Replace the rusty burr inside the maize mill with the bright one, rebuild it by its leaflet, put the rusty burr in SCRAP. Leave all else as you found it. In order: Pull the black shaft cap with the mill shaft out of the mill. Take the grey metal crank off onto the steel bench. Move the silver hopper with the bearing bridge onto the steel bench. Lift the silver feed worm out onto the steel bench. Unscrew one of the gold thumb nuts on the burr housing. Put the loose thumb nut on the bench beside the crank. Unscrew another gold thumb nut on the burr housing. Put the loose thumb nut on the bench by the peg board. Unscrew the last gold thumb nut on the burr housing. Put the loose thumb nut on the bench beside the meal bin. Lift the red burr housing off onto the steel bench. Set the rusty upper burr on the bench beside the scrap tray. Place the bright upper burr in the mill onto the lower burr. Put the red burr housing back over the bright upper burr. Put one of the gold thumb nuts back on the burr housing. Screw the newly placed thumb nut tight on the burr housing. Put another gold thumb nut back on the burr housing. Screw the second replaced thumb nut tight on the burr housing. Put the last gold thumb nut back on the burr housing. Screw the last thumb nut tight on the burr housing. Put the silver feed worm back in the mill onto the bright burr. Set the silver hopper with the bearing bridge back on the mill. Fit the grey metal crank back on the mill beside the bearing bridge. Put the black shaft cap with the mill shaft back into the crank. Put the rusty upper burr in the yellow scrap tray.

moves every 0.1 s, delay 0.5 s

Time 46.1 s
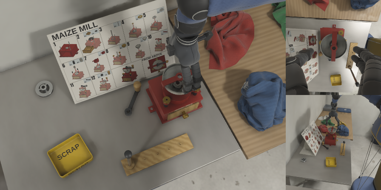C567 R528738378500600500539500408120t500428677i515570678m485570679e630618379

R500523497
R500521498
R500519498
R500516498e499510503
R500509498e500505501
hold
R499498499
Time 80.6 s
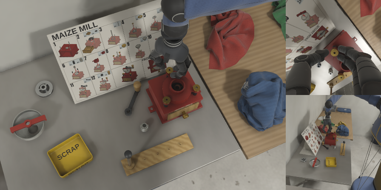C567 R521765393500600500587500451025t500475676i515523678m485523678e618632386

R500499499500547500500e501504500
R500498498500547499500e500500500
R500498498500548499500
R500499498500549500500e504508500
R501499498500551500500
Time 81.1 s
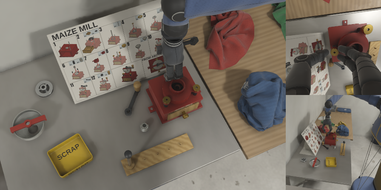C567 R521765393500600500515500401025t500475676i515523678m485523678e620637386

R501499498500550500500
R500499498500550500500e503511501
R500498498500550500500
R500498497500550500500e503508500
R500499497499550500500
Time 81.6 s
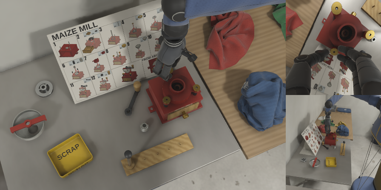C567 R522765393500600500426500433025t500475676i515523678m485523678e621639386

R499498498500549500500e503508500
R499499498500550500500
R499500497500550500500e502507500
R499500498500550500500
R498499498500546500500t500504500i500496500m500495500
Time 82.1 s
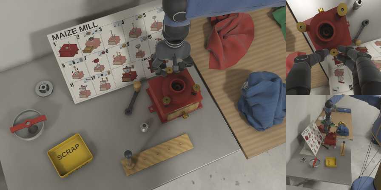C567 R522765392500600500400500509025t500475676i515523678m485523678e623643386

R499499498500530500500e500501500
R500500498500513500500t500504500i500496500m500494500
R499499499500504500500t500501500i500501500m500499500
Rt500503499i500499500m500498499
Rt500507497i500496498m500495497
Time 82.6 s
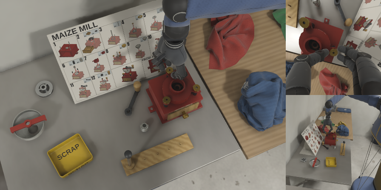C567 R522766392500600500446500584025t500475676i515523678m485523678e624646386

Rt500509497i500494498m500494498
R500498499500495500500t500509497i500494498m500494498
R500498499500477500500t500510497m500494498e499495500
R500498499500460500500t500511496i500494498m500492497
R500498500501452500500e497494500
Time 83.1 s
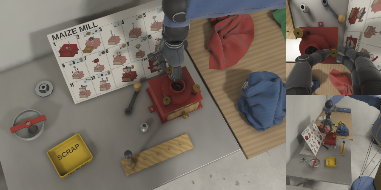C567 R522766392500600500464500593018t500478676i515520678m485518678e623646387

R500498500501450500500t500513495i500493498m500491497
R500498500500449500500e499494500
R500498500500450500500
R499498501500450500500e498492500
R499498501500449500500
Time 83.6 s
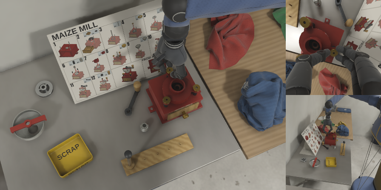C567 R522766392500600499431500572014t500480676i515516677m485517677e623644387

R499498500500449501500e497492499
R499498500501449501500
R499498500501450500500e497491499
R498498500501450500500
R498498500500450500500e495493500
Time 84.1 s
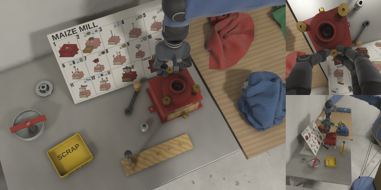C567 R522766392500600499401500489014t500480676i515517677m485516677e621641387

R498498500500450500500
R498498500501449500500e495492500
R498498499501449501500t500511496i500491497
R498498499501450500500e496490499
R499498499500450500500
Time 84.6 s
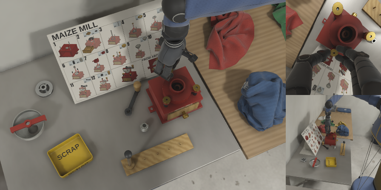C567 R522766393500600500449500414013t500481676i515517677m485516677e619636386

R498498499500449500500e495490499
R499498499501450501500
R499498498501450501500e496490498
R499498498500449500500
R499498499500450500500
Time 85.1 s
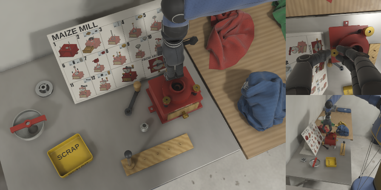C567 R521766393500600500537500407013t500481676i515517677m485517678e617631386

R500498499501450500500e496492499
R500498499501450501500
R500498499500450501500e496490498
R500498499500449500500
R500498499501449500500
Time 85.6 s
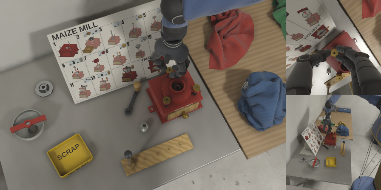C567 R521766392500600500598500482013t500481676i515517677m485518678e613625385

R500498499501449500500e495490498
R501498499500450500500
R500498499500457500500t500507497i500496498m500495498
R500498500500474500500t500501500i500499500m500499500
R499498499500496501500t500499500i500501500m500502500e511516503
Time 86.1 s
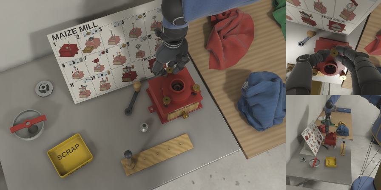C567 R521766392500600500579500561013t500481676i515516677m485517678e611620384

R499498499500522500500t500498500i500503500m500503500e523536507
R500498499500541500500t500498499i500504500m500504500
R499498499500549500500t500498500i500504500
R498497499500550500500t500499499
R498498498500550499500m500502500
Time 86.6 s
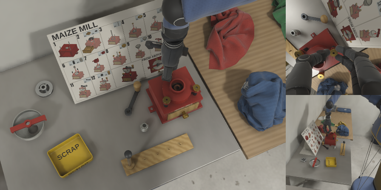C567 R521766392500600500523500597015t500478677i515516677m485517678e608615383

R499498499500551499500i500502501m500502500e504511502
R500499500500550500500t500500501
R500499500500550500500i500502501e505510501
R500499499500549500500t500500501m500501500
R499499499500550500500
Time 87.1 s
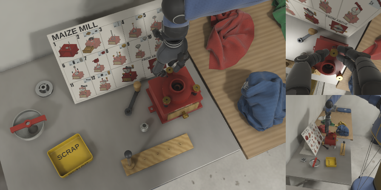C567 R521765392500600500584500554023t500476676i515521677m485521678e616627385

R500499499500550499500i500501500e503512502
R500498500500551499500
R500498499500550500500e503507500
R501499499500548500500
R500498499500546500500e503505500
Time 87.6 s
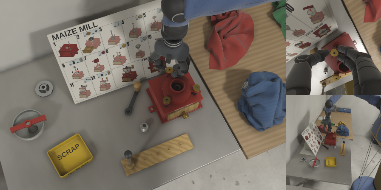C567 R521765393500600500594500467025t500476677i515522678m485523678e618632386

R500499499500547500500e501501500
R500499499500549499500
R500498498500550499500
R501498498500550500500e505509500
R501499498500550500500
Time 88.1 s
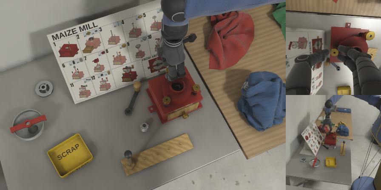C567 R521765393500600500532500405025t500476677i515523678m485523678e620637386

R500499498500550500500
R500499497500550500500e503511501
R500499497500550500500
R500499498500550500500e503508500
R500499498499550500500
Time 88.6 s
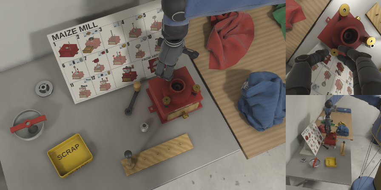C567 R522765393500600500445500416025t500476677i515523678m485523678e621639386

R500498498499550500500e502509500
R500498497500550500500
R499499497500550500500e501508500
R499500497500550499500
R498499498500551500500
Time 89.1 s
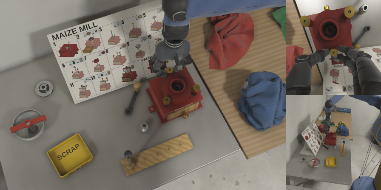C567 R522765392500600500400500492025t500476677i515523678m485523678e622643387

R499499498500545500500t500506500i500495500m500495500e502506500
R500500498500528500500e500498500
R499499499500512500500i500495500
Rt500502499i500499500m500500499
R499499499t500506498i500498499m500498499
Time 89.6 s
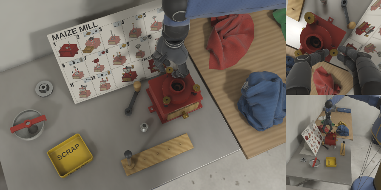C567 R522765392500600500440500580025t500476677i515523678m485523678e624648387

Rt500511496i500495498m500495498
Rt500515494i500492496m500491497
R500499499500493500500
R500498500501475500500t500514494i500492497m500491497
R500498500501458500500i500493498e499494500
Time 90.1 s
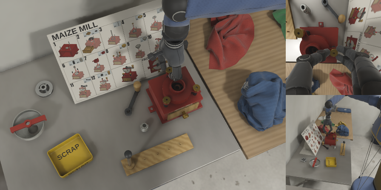C567 R522766392500600500464500593017t500479677i515518678m485519677e624648387

R500498501500450500500
R499498501500449500500
R499498501500449501500e501493499
R499498501501449501500
R499498501501449500500
R499498501501449500500e497493500
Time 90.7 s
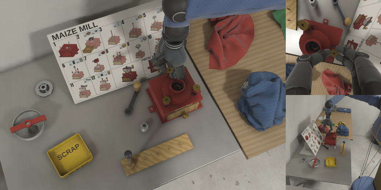C567 R522766392500600500429500571013t500481676i515516677m485517677e623646387

R498498501500449500500
R498498501500448500500
R498498501501448500500e497493500
R498498500501449501500
R498498500500449501500e498490499
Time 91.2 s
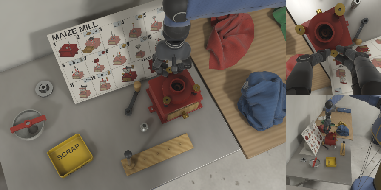C567 R522766392500600500400500496013t500481676i515516677m485517677e622643387

R498498500500448500500
R497498500501449500500
R497498499501449500500e496493500
R498498499501449501500
R498498499500448501500e497491499
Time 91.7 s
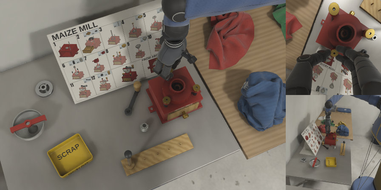C567 R522766393500600500442500419013t500481676i515516677m485517677e621639387

R498498498500448500500
R498498498501450500500
R499498498501450501500e497493499
R499498498500450501500
R500498498500450500500
